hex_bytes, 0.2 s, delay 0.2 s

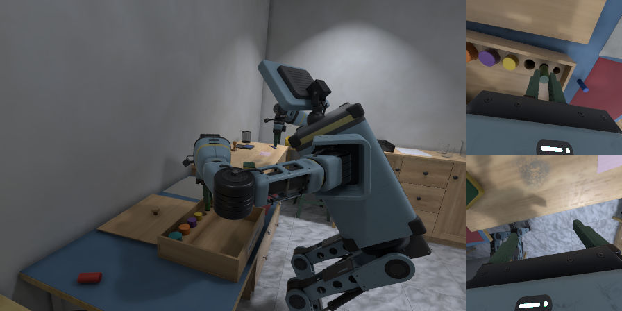R 286 272 1412, 0 100 0, 34 0 94, 110. L -73 375 795, 0 100 0, 34 0 94, 18. Base. Camera 462, 1 25 97, 100 -5 0

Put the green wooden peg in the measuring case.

8008008008008008000008037FD842800800800E6E800800800
